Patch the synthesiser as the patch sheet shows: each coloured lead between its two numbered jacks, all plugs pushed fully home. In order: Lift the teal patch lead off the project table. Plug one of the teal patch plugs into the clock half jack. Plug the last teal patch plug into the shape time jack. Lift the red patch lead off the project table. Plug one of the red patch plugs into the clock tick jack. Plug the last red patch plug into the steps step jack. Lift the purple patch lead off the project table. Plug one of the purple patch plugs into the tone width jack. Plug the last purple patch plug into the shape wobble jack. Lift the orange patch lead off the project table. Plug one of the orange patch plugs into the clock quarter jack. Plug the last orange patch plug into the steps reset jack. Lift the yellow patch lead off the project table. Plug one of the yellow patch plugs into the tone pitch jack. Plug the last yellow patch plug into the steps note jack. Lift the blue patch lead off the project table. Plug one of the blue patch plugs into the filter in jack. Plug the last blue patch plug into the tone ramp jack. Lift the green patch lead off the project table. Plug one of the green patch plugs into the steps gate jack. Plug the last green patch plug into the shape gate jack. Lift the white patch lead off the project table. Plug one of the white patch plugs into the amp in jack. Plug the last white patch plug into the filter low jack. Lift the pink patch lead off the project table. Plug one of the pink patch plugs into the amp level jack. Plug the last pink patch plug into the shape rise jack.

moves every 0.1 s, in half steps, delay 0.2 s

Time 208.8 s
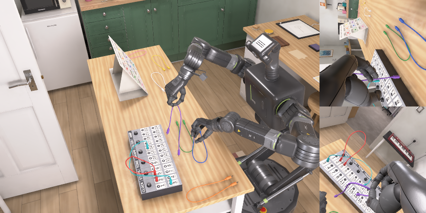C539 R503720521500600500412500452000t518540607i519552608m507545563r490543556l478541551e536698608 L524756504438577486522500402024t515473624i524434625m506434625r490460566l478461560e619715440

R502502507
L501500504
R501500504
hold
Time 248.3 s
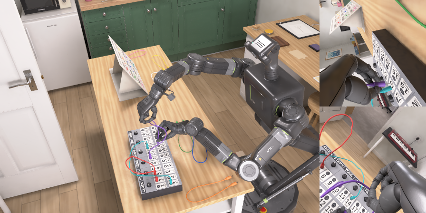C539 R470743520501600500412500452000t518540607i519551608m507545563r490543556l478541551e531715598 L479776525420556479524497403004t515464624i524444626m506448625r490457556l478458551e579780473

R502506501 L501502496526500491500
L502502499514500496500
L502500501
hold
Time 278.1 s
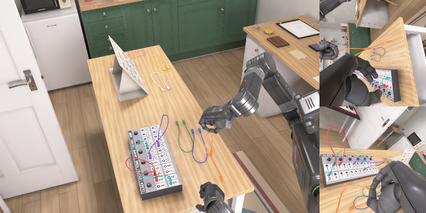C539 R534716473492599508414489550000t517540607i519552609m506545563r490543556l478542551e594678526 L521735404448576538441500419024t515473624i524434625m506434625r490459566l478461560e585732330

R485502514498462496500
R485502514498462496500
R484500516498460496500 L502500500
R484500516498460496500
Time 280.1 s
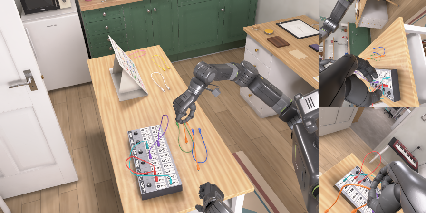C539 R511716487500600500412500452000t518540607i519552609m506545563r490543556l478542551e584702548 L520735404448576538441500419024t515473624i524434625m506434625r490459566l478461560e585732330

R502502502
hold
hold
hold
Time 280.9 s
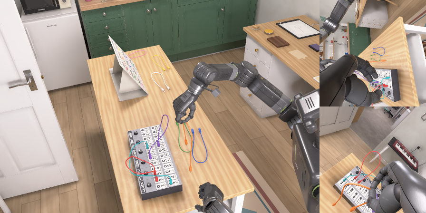C539 R511716487500600500412500452000t518540607i519552609m506545563r490543556l478542551e584702548 L520735404448576538441500419024t515473624i524434625m506434625r490459566l478461560e585732331

hold
hold
hold
hold
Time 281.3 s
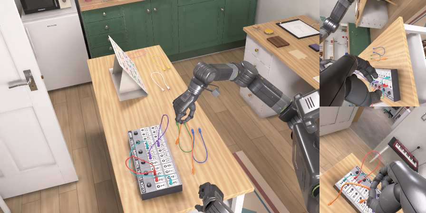C539 R511716487500600500412500452000t518540607i519552609m506545563r490543556l478542551e584702548 L520735404448576538441500419024t515473624i524434625m506434625r490459566l478461560e585732331

hold
hold
hold
hold
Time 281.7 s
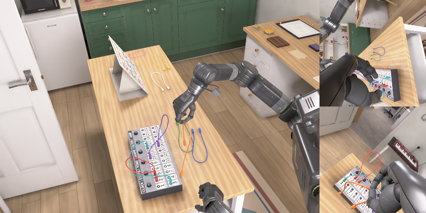C539 R511716487500600500412500452000t518540607i519552609m506545563r490543556l478542551e584702548 L520735404448576538441500419024t515473624i524434625m506434625r490459566l478461560e585732330

hold
hold
hold
hold
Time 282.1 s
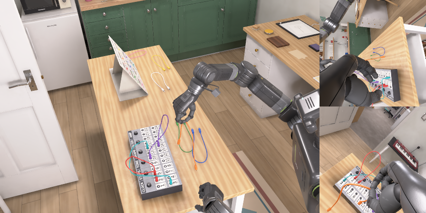C539 R511716487500600500412500452000t518540607i519552609m506545563r490543556l478542551e584702548 L520735404448576538441500419024t515473624i524434625m506434625r490459566l478461560e585732330

hold
hold
hold
hold
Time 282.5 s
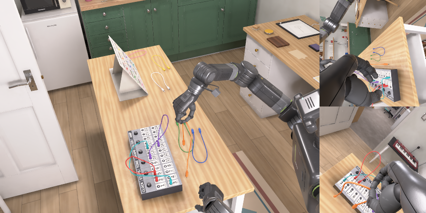C539 R511716487500600500412500452000t518540607i519552609m506545563r490543556l478542551e584702548 L520735404448576538441500419024t515473624i524434625m506434625r490459566l478461560e585732330

hold
hold
hold
hold
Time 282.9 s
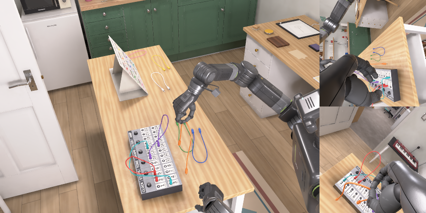C539 R511716487500600500412500452000t518540607i519552609m506545563r490543556l478542551e584702548 L520735404448576538441500419024t515473624i524434625m506434625r490459566l478461560e585732330

hold
hold
hold
hold
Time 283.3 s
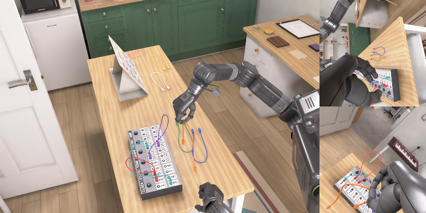C539 R511716487500600500412500452000t518540607i519552609m506545563r490543556l478542551e584702548 L520735404448576538441500419024t515473624i524434625m506434625r490459566l478461560e585732330

hold
hold
hold
hold
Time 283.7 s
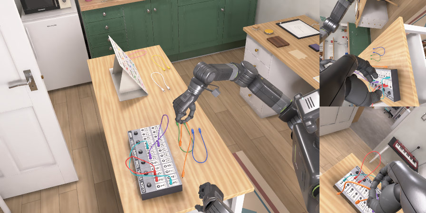C539 R511716487500600500412500452000t518540607i519552609m506545563r490543556l478542551e584702548 L520735404448576538441500419024t515473624i524434625m506434625r490459566l478461560e585732330

hold
hold
hold
hold
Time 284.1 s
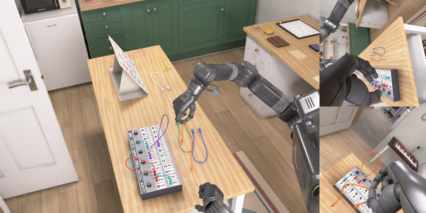C539 R511716487500600500412500452000t518540607i519552609m506545563r490543556l478542551e584702548 L520735404448576538441500419024t515473624i524434625m506434625r490459566l478461560e585732330

hold
hold
hold
hold
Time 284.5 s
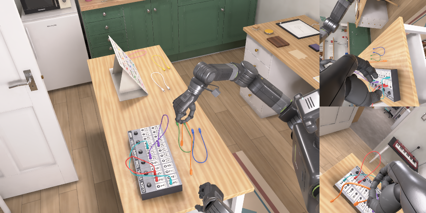C539 R511716487500600500412500452000t518540607i519552609m506545563r490543556l478542551e584702548 L520735404448576538441500419024t515473624i524434625m506434625r490459566l478461560e585732330

hold
hold
hold
hold
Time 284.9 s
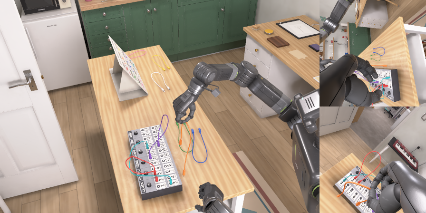C539 R511716487500600500412500452000t518540607i519552609m506545563r490543556l478542551e584702548 L520735404448576538441500419024t515473624i524434625m506434625r490459566l478461560e585732330

hold
hold
hold
L503504506
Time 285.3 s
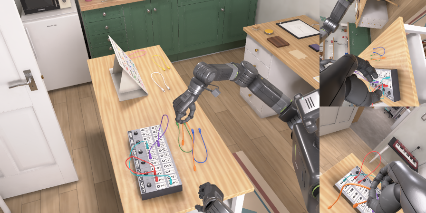C539 R511716487500600500412500452000t518540607i519552609m506545563r490543556l478542551e584702548 L520735404448576538441500419024t515473624i524434625m506434625r490459566l478461560e585732330

R502510504 L506512521500494502500
R502520504 L511524543500488502500
R502528504500502502500 L515536565500482504500
R502526504 L517544581500476504500
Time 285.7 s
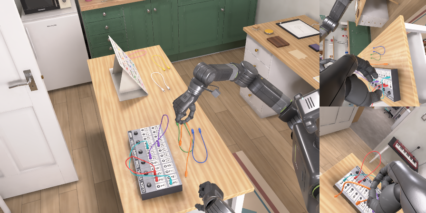C539 R511718487500600500412500452000t518540607i519552609m506545563r490543556l478542551e584703549 L520738408446576536445500417024t515473624i524434625m506434625r490459566l478461560e585733330

R502520502 L520546588500474504500
R502512502 L520546588501474506500e482490516
R502508502 L520546588503474506500e476482523
R502508502 L520546588503474506500
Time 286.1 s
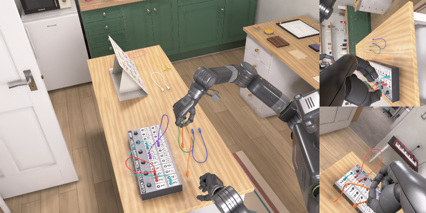C539 R511722488500600500412500453000t518540607i519552609m506545563r490543556l478542551e584704551 L523747425438575525461498408024t515473624i524434625m506434625r490459566l478461560e583733332

R500508500 L520546588502474504500
R500508500 L518546588500474504500
R500508500 L518548588501474506500
R502508502 L518548588501474506500
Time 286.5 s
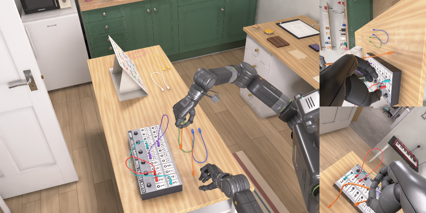C539 R511723488500600500412500453000t518540607i519552609m506545563r490543556l478542551e584705551 L525755440433573515477498403024t515473624i524434625m506434625r490459566l478461560e577730337

R502508502 L518548587503474506500
R502506500 L518548588503474506500
R502506500 L518548588503474506500
R502506500 L516546589503474506500e450522623
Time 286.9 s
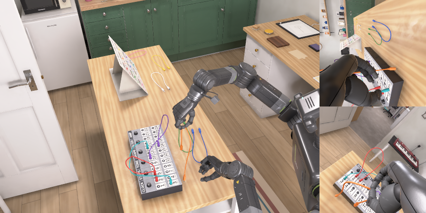C539 R510724488500600500412500453000t518540607i519552609m506545563r490543556l478542551e583706551 L528765458429570502495498400024t515473624i524434625m506434625r490459566l478461560e564730353

R502508500e500496498 L516546587501472506500e461520629
R502508498 L516546585500474504500e472522628
L514536567500480504500e486520604
R502506498 L511528545500486504500e495516575
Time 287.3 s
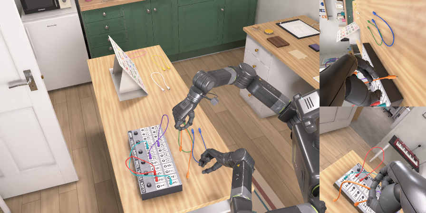C539 R510726488500600500412499453000t518540607i519552609m506545563r490543556l478542551e584705552 L531776478428568487516499401024t515473624i524434625m506434625r490459566l478461560e552737384

L506514521500492502500
hold
L502502498
hold
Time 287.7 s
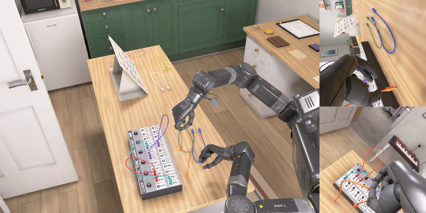C539 R510726488500600500412499453000t518540607i519552609m506545563r490543556l478542551e584706552 L532779484428567482523499403024t515473624i524434625m506434625r490459566l478461560e551739394

hold
hold
L500502496
R504502496 L499502494
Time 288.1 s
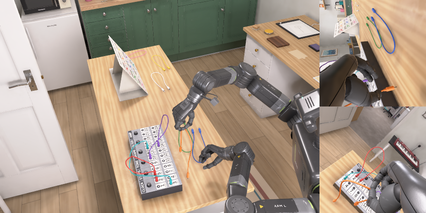C539 R510726488500600500412500453000t518540607i519552609m506545563r490543556l478542551e584706552 L532779484428567482523499403024t515473624i524434625m506434625r490459566l478461560e551739394

hold
hold
R502500498
hold
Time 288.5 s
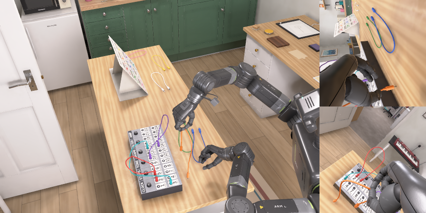C539 R510726487500600500412499453000t518540607i519552609m506545563r490543556l478542551e584706552 L531779484428567482523499403024t515473624i524434625m506434625r490459566l478461560e551739393

hold
hold
hold
hold
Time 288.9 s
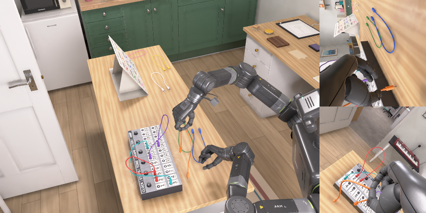C539 R510726488500600500412499453000t518540607i519552609m506545563r490543556l478542551e584706552 L531779484428567482523499403024t515473624i524434625m506434625r490459566l478461560e551739393

hold
hold
hold
hold
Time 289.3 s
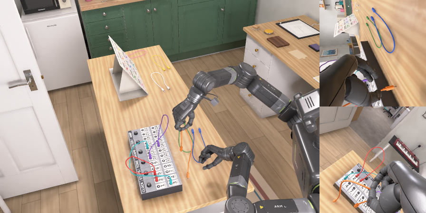C539 R510726488500600500412499453000t518540607i519552609m506545563r490543556l478542551e584706552 L531779484428567482523499403024t515473624i524434625m506434625r490459566l478461560e551739393

hold
hold
hold
hold
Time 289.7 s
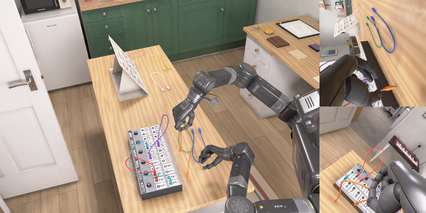C539 R510726487500600500412499453000t518540607i519552609m506545563r490543556l478542551e584706552 L531779484428567482523499403024t515473624i524434625m506434625r490459566l478461560e551739393

hold
hold
hold
hold
